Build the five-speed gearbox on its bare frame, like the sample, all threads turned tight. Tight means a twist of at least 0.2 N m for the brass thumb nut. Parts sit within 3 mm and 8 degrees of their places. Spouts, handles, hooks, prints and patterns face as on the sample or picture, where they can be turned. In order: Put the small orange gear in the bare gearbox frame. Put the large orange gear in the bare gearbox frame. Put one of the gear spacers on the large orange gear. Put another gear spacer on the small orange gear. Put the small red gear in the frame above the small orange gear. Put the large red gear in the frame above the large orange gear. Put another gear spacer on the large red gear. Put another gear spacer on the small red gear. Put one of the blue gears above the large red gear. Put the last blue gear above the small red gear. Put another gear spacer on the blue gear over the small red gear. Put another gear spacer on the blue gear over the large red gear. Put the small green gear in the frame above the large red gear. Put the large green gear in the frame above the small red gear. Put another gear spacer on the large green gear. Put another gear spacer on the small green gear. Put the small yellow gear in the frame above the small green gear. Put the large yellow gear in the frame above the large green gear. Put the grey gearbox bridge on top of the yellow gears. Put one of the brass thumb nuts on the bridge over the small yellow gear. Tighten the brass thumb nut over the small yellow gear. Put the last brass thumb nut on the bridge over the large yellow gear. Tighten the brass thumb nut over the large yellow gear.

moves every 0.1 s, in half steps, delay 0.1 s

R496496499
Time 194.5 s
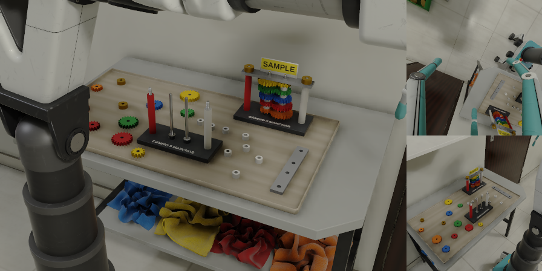C533 R596597430500600500415500552175t500404700i583548700m417548700e553528348

Rt500506500i495497500m505497500
Rt500512500i490494500m510494500
Rt500512500i490494500m510494500
Rt500511500i491495500m509495500
Rt500511500i490495500m510495500
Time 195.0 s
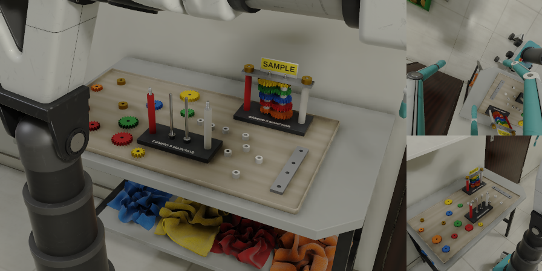C533 R596597430500600500415500552156t500416700i573542700m427542700e553528348

Rt500511500i491495500m509495500
Rt500511500i491495500m509495500
Rt500511500i491494500m509494500
Rt500511500i491494500m509494500
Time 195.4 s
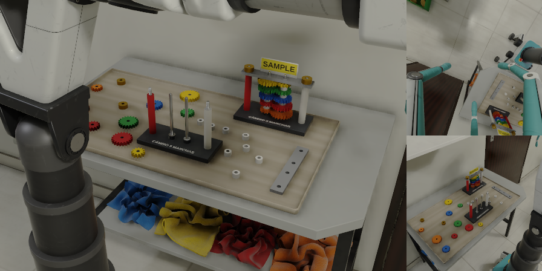C533 R596597430500600500415500552129t500430700i562536700m438536700e553528348

Rt500511500i490494500m510494500
R496496501t500511500i490495500m510495500
R494496500t500511500i490495500m510495500
Rt500512500i490494500m510494500
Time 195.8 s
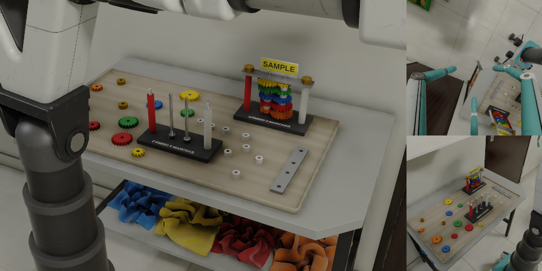C533 R596597430500600500415500552100t500445700i549528700m451528700e553528348

Rt500512500i490494500m510494500
Rt500512500i490494500m510494500
Rt500512500i489494500m511494500
Rt500505500i491495500m509495500
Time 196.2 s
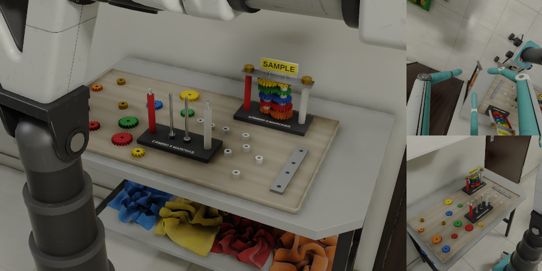C533 R595597430500600500415500552070t500461700i537521700m463521700e553528348

Rt500504500i495497500m505497500
Rt500505499i495497499m505497499
R496504499t500502499i498499499m502499499e498498499
R496518499i499500500m501500500e496500499
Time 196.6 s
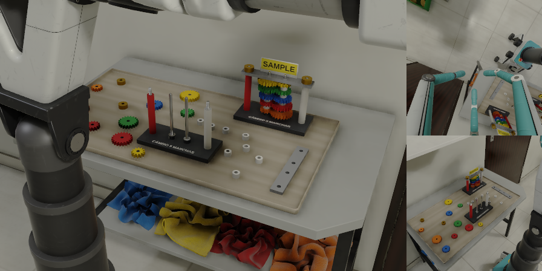C533 R595597430500600500415500552051t500469700i528516700m472516700e553528348

R496536499t500498500e496504501
R497554501e495510502
R497558501e496520505
R497558501e496526505
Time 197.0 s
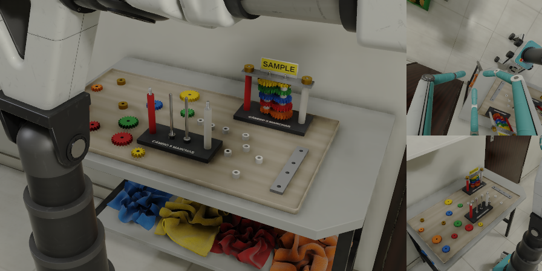C533 R595602430500600500415500552050t500469699i527516700m473516700e552529348

R497554501e496530505
R498554499e496530505
R496554499500500500500e496530505
R498550499e496528505
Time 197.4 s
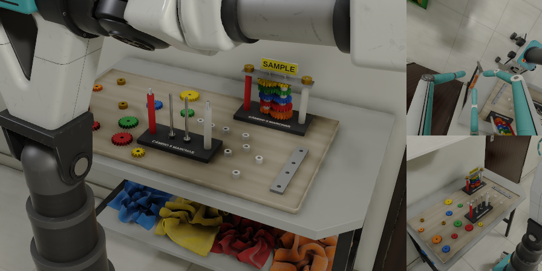C533 R595612430500600500415500552050t500469699i527516700m473516700e552533349

R496546499e496526505
R497542501e496524507
R496544499e494522506
R496542499e491518508
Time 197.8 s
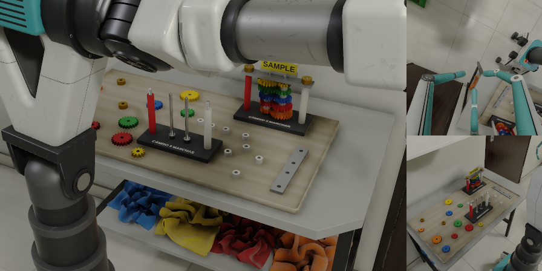C533 R595620430500600500415500552050t500469699i527516700m473516700e551538350

R496530501e489514507
Re492504506
hold
hold
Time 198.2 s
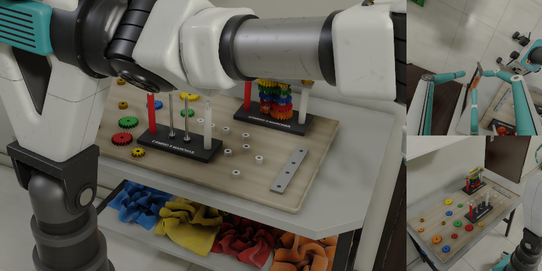C533 R595627430500600500415500552050t500469699i527516700m473516700e550540351

hold
R498500499
hold
hold
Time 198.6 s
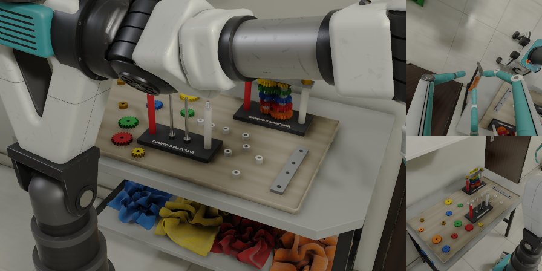C533 R595626430500600500415500552050t500469699i527516700m473516700e549539351

B499503500
B495512500
B490525500
R489492502501500498500 B485538500
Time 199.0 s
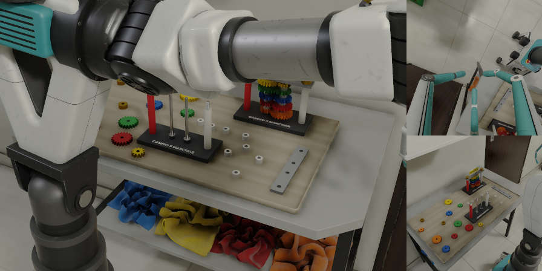C533 R594627430499600500415500552050t500469699i527516700m473516700e547539351

B482548500
B479554500
B477557500
R498498499 B476558500
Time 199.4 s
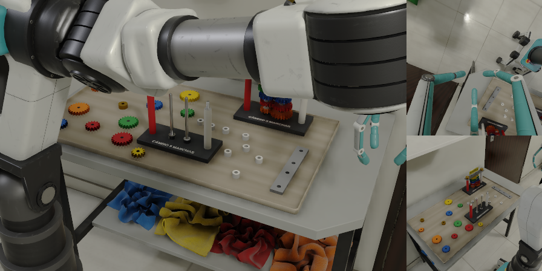C533 R573627434500600500415500552050t500469699i527516700m473516700e527539355

B477556500
B479551500
B482543500
B486534500
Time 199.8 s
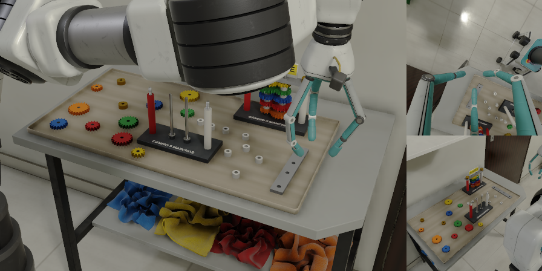C533 R546626438500600500415500552050t500469699i527516700m473516700e501539359

B491524500
B496512500
hold
hold
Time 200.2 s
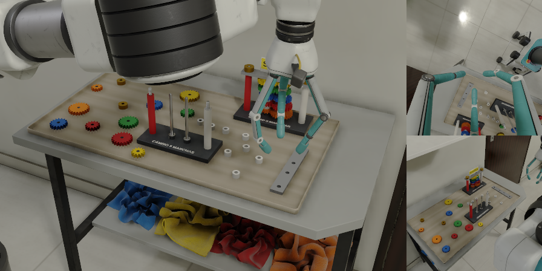C533 R535626440500600500415500552050t500469699i527516700m473516700e489539361

hold
hold
hold
hold
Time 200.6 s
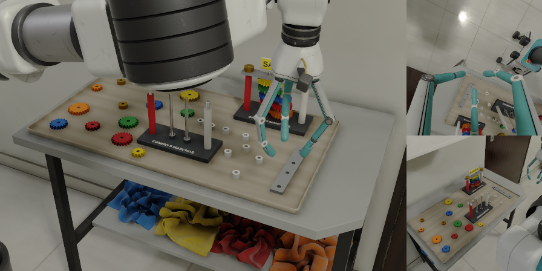C533 R537627439500600500415500552050t500469699i527516700m473516700e490539361

hold
hold
hold
R494494511t500499501i501500500m499500500
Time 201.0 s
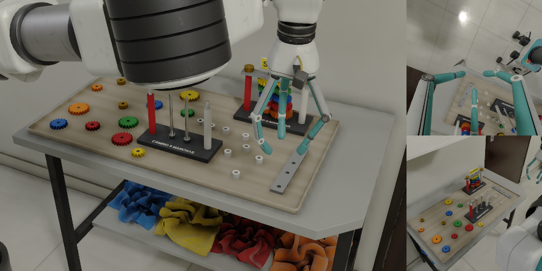C533 R535627440500600500415500552050t500469699i527516700m473516700e489539361

R490492528
R481488557
R469486585
R453486607
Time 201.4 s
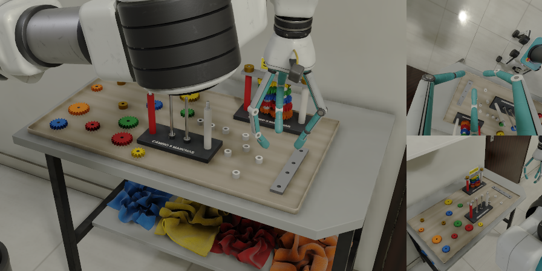C533 R534626446500600500415500552051t500468700i528516700m472516700e492541363

R440490619500498500500
R431494622
R424498622
R419502618
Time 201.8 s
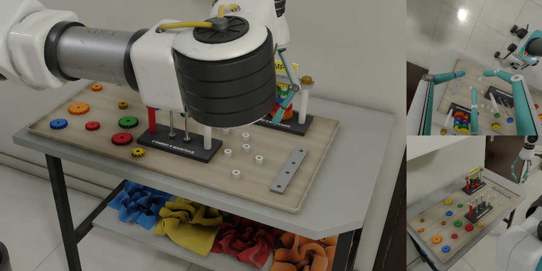C533 R525624465500600500414500551051t500468700i528516700m472516700e503557374

R416504617e548644626
R411508613e536604629
R407512612500498500500e528562622
R402516608e522530615
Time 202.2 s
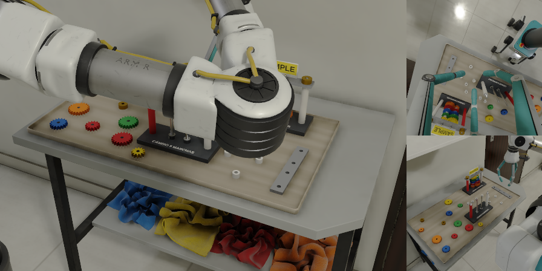C533 R512626484500600500414500552051t500468700i528516700m472516700e513581394

R401518606e518510608
R400522601e514494606
R400524601e511484605
R399528599e506478606
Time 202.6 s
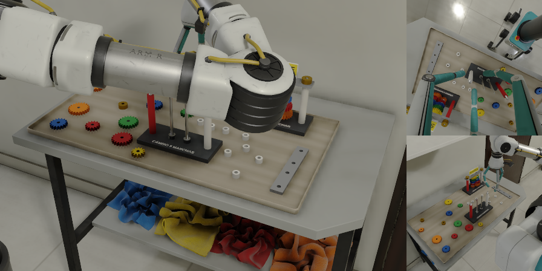C533 R496629501500600499414500551051t500468700i528516700m472516700e516585414

R399530597502498501500e499490609
R398532594e492496611
R396534593e485502613
R398536594e476508614
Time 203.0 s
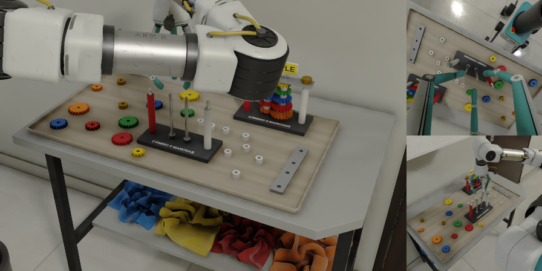C533 R480635517500600499414500550051t500468700i528516700m472516700e516583434

R397538592
R399540592
R397542592502498501500
R399542592
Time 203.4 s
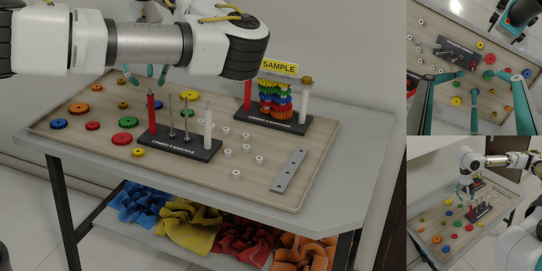C533 R464641533500600500413500550051t500468700i528516700m472516700e512585454

R401544593
R403546594501498498500
R404546596
R406548597
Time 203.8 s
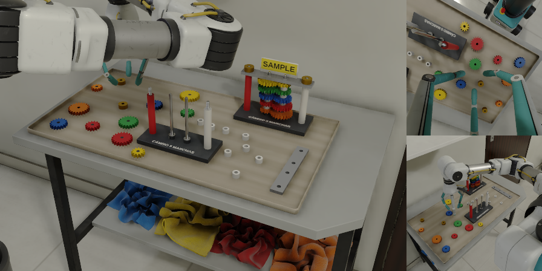C533 R448649548500600499413500549051t500468700i528516700m472516700e502590473

R409550600
R413552599e416516585
R416552602
R421552606502498501500
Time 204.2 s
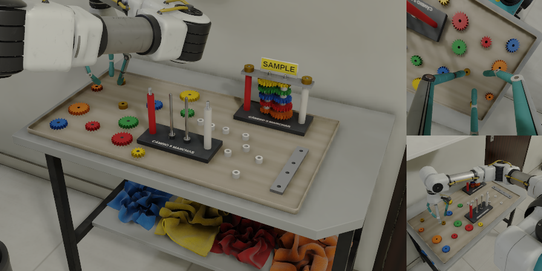C533 R434658565500600499413501549051t500468700i528516700m472516700e488594489

R427550608
R439548599
R451540587
R469530567
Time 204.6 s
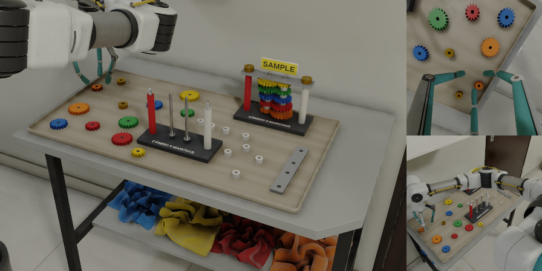C533 R422666582500600498412501548051t500468700i528516700m472516700e471595502

R479520548
R488512528
R492506516
hold
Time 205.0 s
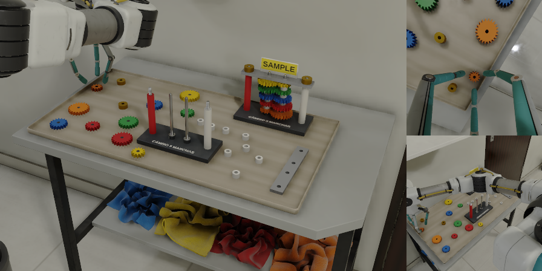C533 R419670590500600499412500548051t500468700i528516700m472516700e460596508

R497500503
hold
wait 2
R498504499
R498510499
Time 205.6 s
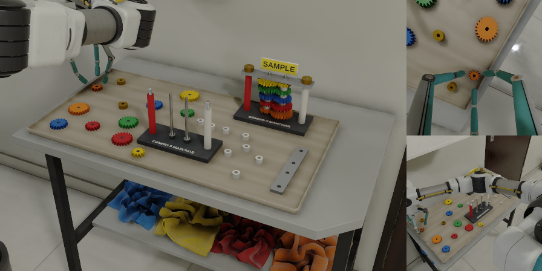C533 R419670591500600500412500548051t500468700i528516700m472516700e459596508

R498514499
R498514499
hold
hold
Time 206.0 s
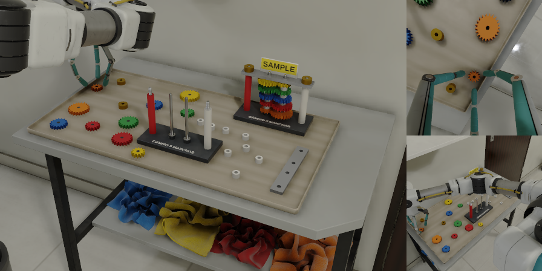C533 R419673591500600500412500548051t500468700i528516700m472516700e459597508

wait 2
R498500499
R498504499
R498508499
R498512499
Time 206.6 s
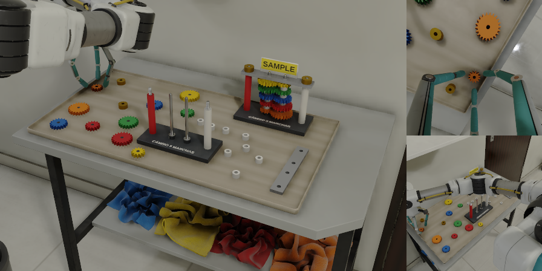C533 R419674591500600500412500548051t500468700i528516700m472516700e459597508

R498512499
R499512497
R499512497
R499512497
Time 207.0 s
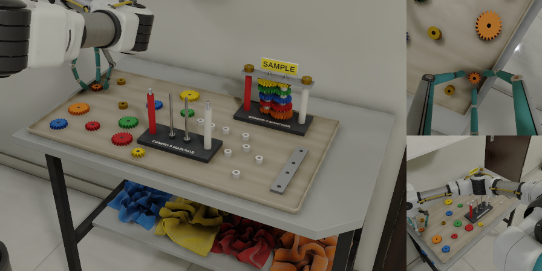C533 R419676591500600500412500548051t500468700i528516700m472516700e458598508

R498514499
R496514499
R496512499503500499500
R498498499500500500500
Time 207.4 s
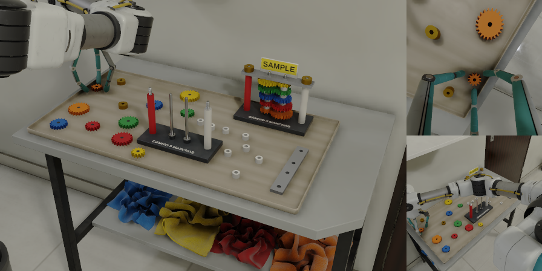C533 R419678591500600500412500548051t500467700i528516699m472516699e458599507

R498498499500500500500t500500499
Rm499501500
hold
Ri501501500
hold
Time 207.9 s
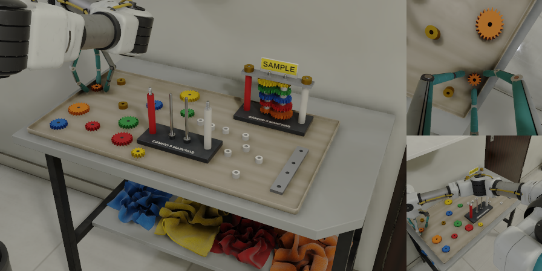C533 R419678591500600500412500548052t500467699i528516699m472516699e458599507

Rt500503500i497498500m503498500
Ri496498500m504498500
Rt500504500i496498500m504498500
Rt500504500i496498500m504498500
Ri496498500m504498500
Rt500503500i496498500m504498500
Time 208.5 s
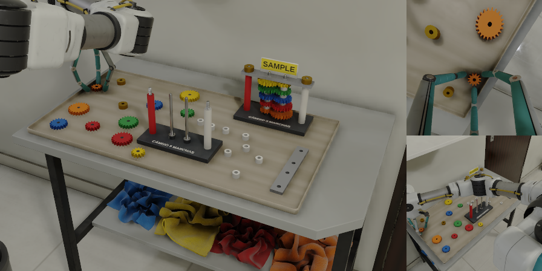C533 R419678591500600500412500548042t500472699i524514699m476514699e458599507

Rt500503500i496498500m504498500
Rt500503500i496498500m504498500
Rt500503500i496498500m504498500
Rt500503500i496498500m504498500
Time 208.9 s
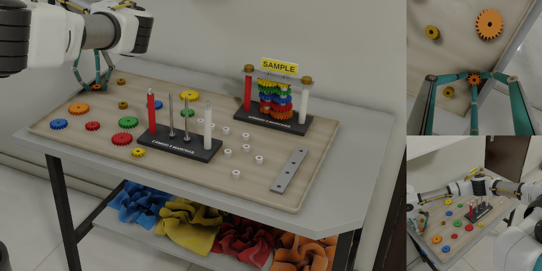C533 R419678591500600500412500548032t500476699i519511699m481511699e458599507

Rt500503501i501500500m499500500
R496498499t500503501i501500500
Rt500501500i496497499m504497499
Rt500504498i489494497m510494497
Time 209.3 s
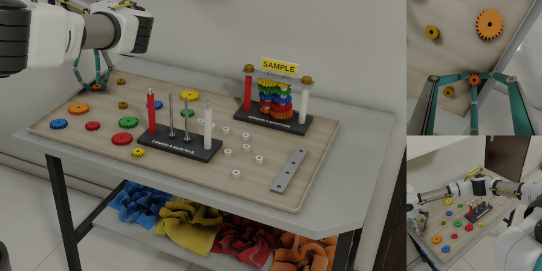C533 R419678591500600500412500548030t500479700i519511700m481511699e458599507

Rt500509496i484491494m515491495
R498498499t500510496i485493495m514493495
R498494499t500509497
R498482499i487493496
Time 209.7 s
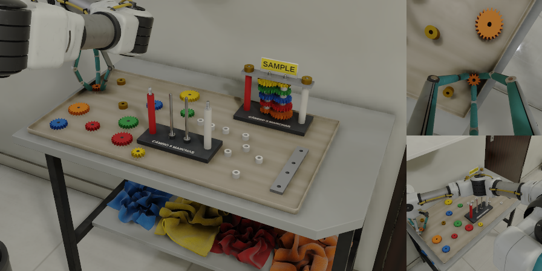C533 R419678591500600500412500548025t500480698i516509699m483509699e458599507

R499464496m514494495
R505436487500502500500i487492495
R512416470500506500500
R528404448500508500500
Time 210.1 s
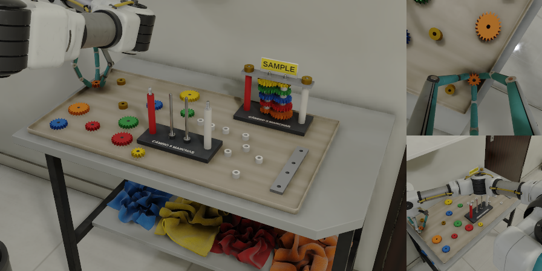C533 R419673590500600500412500548025t500481698i516509699m484509699e460598507

R543406424500510500500
R557412407500510500500e602478444
R564418399498510499500e602478436
R569422397498510499500e602468431
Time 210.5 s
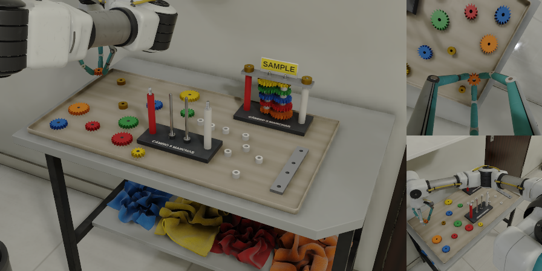C533 R426658580500600501415499553025t500481698i516509699m484509699e473594501

R573426398498510499500e601450427
R575430399498510499500e597446421
R579432400498510499500e593442413
R581436399497510501500e586438409
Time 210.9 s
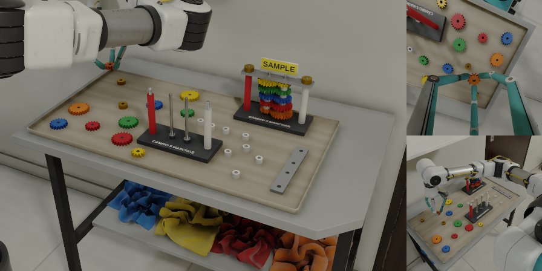C533 R438646564500600502418499557025t500481698i516509699m484509699e490587489

R583438399497510501500e582440401
R585442398497510501500
R587448399498510499500
R591458400498510499500
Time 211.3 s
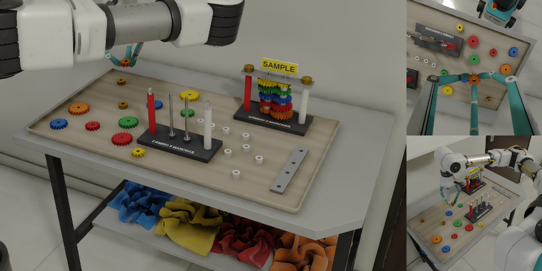C533 R452636547500600501422499562025t500481698i516509699m484509699e504578473

R596468400498510499500
R599484401498510499500
R595504408498510499500
R579526423498508499500
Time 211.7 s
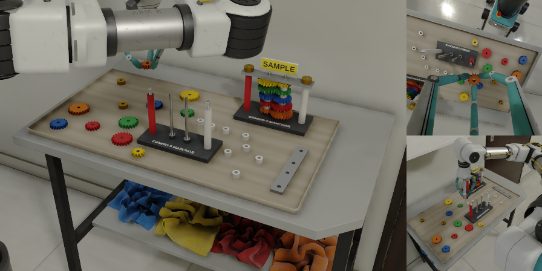C533 R467631531500600501425499566025t500481698i516509699m484509699e513575453

R557540443498508499500
R535542465i486494495m514495496
R517534482e504506470
R504524493
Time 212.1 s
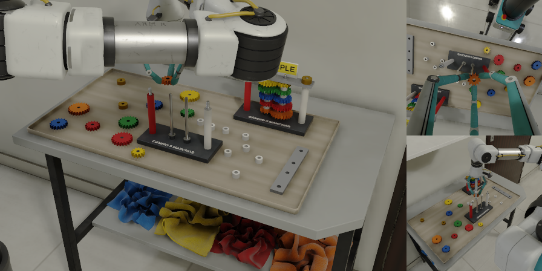C533 R479636520500600501428500570025t500481698i516509699m484509699e517577438

R499512497
hold
hold
hold
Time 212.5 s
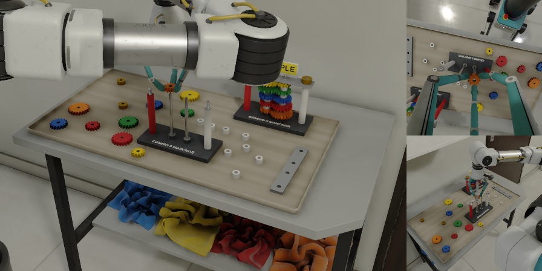C533 R480639519500600500429500570025t500481698i516509699m484510699e517578436

R496506501500502500500
R496516501
R496522499
R498526499
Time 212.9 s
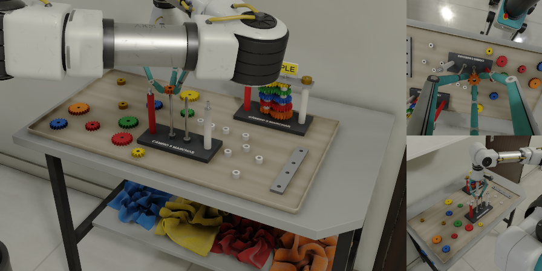C533 R480641519500600500429500570025t500481698i516509699m484510699e517578436

R498540499
R498560499
R498590499t500507498
R496610499
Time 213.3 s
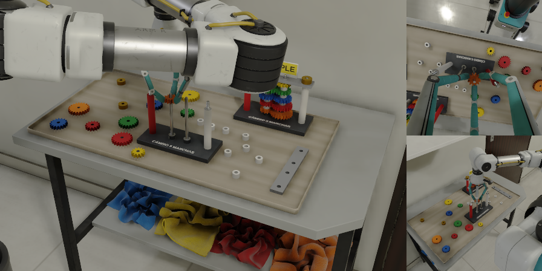C533 R480649519500600500429500571025t500481698i516509699m484510699e517581436

R496614499
R498604499
R498576499
R498548499
